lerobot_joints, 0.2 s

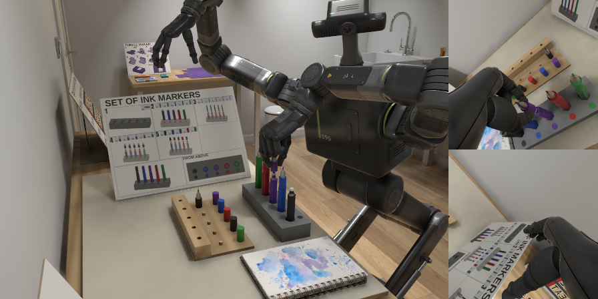R joints 141 62 -74 97 -87 107 -145, 449 -339 372, 0 0 -100, 100 0 0, 96, tips 15 -12 123, 21 106 124, 4 106 125, -13 107 122, -28 104 102. L joints 135 33 -95 131 82 -76 84, 400 37 161, 0 0 -100, -95 32 0, 4, tips 15 -34 124, 15 -61 125, 7 -45 63, -10 -42 56, -22 -41 51. Torso joints 150. Base. Camera 1026 709 536, -54 -77 -35, -81 58 -2
{"right_j1.pos": 141.2, "right_j2.pos": 62.1, "right_j3.pos": -73.9, "right_j4.pos": 96.9, "right_j5.pos": -87.0, "right_j6.pos": 107.3, "right_j7.pos": -144.7, "right_grip.pos": 100, "right_thumb_x.pos": 15.0, "right_thumb_y.pos": -12.0, "right_thumb_z.pos": 123.1, "right_index_x.pos": 21.1, "right_index_y.pos": 105.6, "right_index_z.pos": 124.2, "right_middle_x.pos": 4.0, "right_middle_y.pos": 106.3, "right_middle_z.pos": 125.3, "right_ring_x.pos": -12.5, "right_ring_y.pos": 106.7, "right_ring_z.pos": 121.6, "right_little_x.pos": -28.1, "right_little_y.pos": 104.4, "right_little_z.pos": 102.2, "left_j1.pos": 135.2, "left_j2.pos": 33.4, "left_j3.pos": -95.2, "left_j4.pos": 131.3, "left_j5.pos": 82.2, "left_j6.pos": -75.7, "left_j7.pos": 83.5, "left_grip.pos": 4, "left_thumb_x.pos": 15.4, "left_thumb_y.pos": -34.4, "left_thumb_z.pos": 124.1, "left_index_x.pos": 15.5, "left_index_y.pos": -60.6, "left_index_z.pos": 125.1, "left_middle_x.pos": 6.9, "left_middle_y.pos": -45.3, "left_middle_z.pos": 62.7, "left_ring_x.pos": -9.9, "left_ring_y.pos": -41.9, "left_ring_z.pos": 56.2, "left_little_x.pos": -21.6, "left_little_y.pos": -41.2, "left_little_z.pos": 51.2, "t1.pos": 149.6, "forward.pos": 0.0, "left.pos": 0.0, "turn_left.pos": 0.0}

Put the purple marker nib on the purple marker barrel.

{"right_j1.pos": 141.2, "right_j2.pos": 62.1, "right_j3.pos": -73.9, "right_j4.pos": 96.8, "right_j5.pos": -87.0, "right_j6.pos": 107.3, "right_j7.pos": -144.7, "right_grip.pos": 100, "right_thumb_x.pos": 14.9, "right_thumb_y.pos": -12.0, "right_thumb_z.pos": 123.1, "right_index_x.pos": 21.1, "right_index_y.pos": 105.6, "right_index_z.pos": 124.3, "right_middle_x.pos": 3.9, "right_middle_y.pos": 106.3, "right_middle_z.pos": 125.3, "right_ring_x.pos": -12.6, "right_ring_y.pos": 106.7, "right_ring_z.pos": 121.6, "right_little_x.pos": -28.2, "right_little_y.pos": 104.3, "right_little_z.pos": 102.2, "left_j1.pos": 134.7, "left_j2.pos": 33.3, "left_j3.pos": -95.5, "left_j4.pos": 131.7, "left_j5.pos": 81.4, "left_j6.pos": -75.6, "left_j7.pos": 84.0, "left_grip.pos": 1, "left_thumb_x.pos": 17.0, "left_thumb_y.pos": -50.4, "left_thumb_z.pos": 118.8, "left_index_x.pos": 18.4, "left_index_y.pos": -45.4, "left_index_z.pos": 119.9, "left_middle_x.pos": 6.8, "left_middle_y.pos": -45.3, "left_middle_z.pos": 62.7, "left_ring_x.pos": -10.4, "left_ring_y.pos": -41.3, "left_ring_z.pos": 56.4, "left_little_x.pos": -21.2, "left_little_y.pos": -41.2, "left_little_z.pos": 51.1, "t1.pos": 149.6, "forward.pos": -0.1, "left.pos": 0.0, "turn_left.pos": 0.0}
